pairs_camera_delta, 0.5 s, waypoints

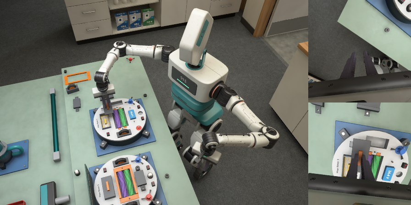R -302 20 1672, 1 64 77, 95 -24 18, 11. L 246 329 1328, 1 64 77, -86 -39 34, 25. Base. Camera 1440, -1 -64 -77

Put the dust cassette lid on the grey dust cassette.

R: position x=-11 y=+69 z=-45 rotation rx=-0.4 ry=-0.1 rz=+0.5 grip=-11 | L: position x=+0 y=+0 z=+0 rotation rx=+0.1 ry=-0.1 rz=+0.2 | base forward=+0 left=+0 turn_left=+0.0
